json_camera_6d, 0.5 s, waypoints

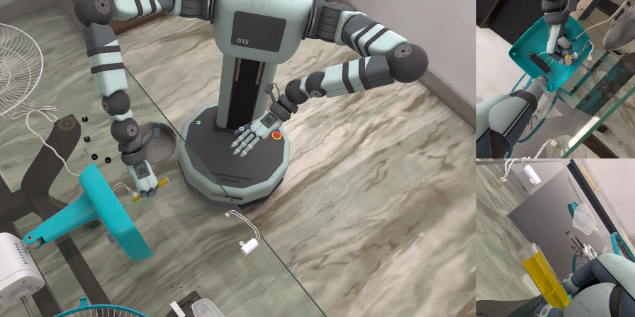R -245 97 1169, -12 61 79, 54 70 -46, 0, tips 14 35 103, 15 42 104, 5 39 51, -9 36 47. L 38 -42 1232, -31 64 70, 66 -38 65, 25, tips 47 -87 62, 23 -122 80, 4 -127 88, -15 -121 82. Camera 1133, 11 -50 -86
{"right": {"position": [-0.245, 0.097, 1.169], "rotation": [0.834, -0.371, 0.410, 0.540, 0.704, -0.462], "gripper": 0.000, "thumb": [0.014, 0.035, 0.103], "index": [0.015, 0.042, 0.104], "middle": [0.005, 0.039, 0.051], "ring": [-0.009, 0.036, 0.047]}, "left": {"position": [0.038, -0.042, 1.232], "rotation": [-0.685, -0.661, 0.306, 0.659, -0.384, 0.646], "gripper": 0.025, "thumb": [0.047, -0.087, 0.062], "index": [0.023, -0.122, 0.080], "middle": [0.004, -0.127, 0.088], "ring": [-0.015, -0.121, 0.082]}}

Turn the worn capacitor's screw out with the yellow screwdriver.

{"right": {"position": [-0.251, 0.094, 1.171], "rotation": [0.787, -0.420, 0.453, 0.510, 0.855, -0.093], "gripper": 0.000, "thumb": [0.017, 0.065, 0.085], "index": [0.020, 0.017, 0.088], "middle": [0.005, 0.038, 0.052], "ring": [-0.009, 0.036, 0.047]}, "left": {"position": [0.038, -0.042, 1.232], "rotation": [-0.685, -0.661, 0.305, 0.659, -0.384, 0.646], "gripper": 0.023, "thumb": [0.047, -0.087, 0.063], "index": [0.023, -0.122, 0.080], "middle": [0.004, -0.125, 0.089], "ring": [-0.015, -0.121, 0.082]}}
